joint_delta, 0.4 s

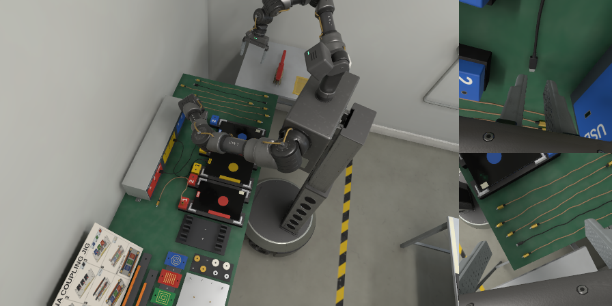R joints 125 52 -119 113 -62 28 -116, 481 -294 363, 0 34 -94, 100 0 0, 110. L joints 64 5 -72 52 -65 -22 53, 627 18 68, 16 -28 -95, 94 34 6, 21. Torso joints 836. Base. Camera 10 875 1475, 22 -46 -86, -87 -50 5

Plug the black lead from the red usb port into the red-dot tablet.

L486482512457520509517500 B500500500
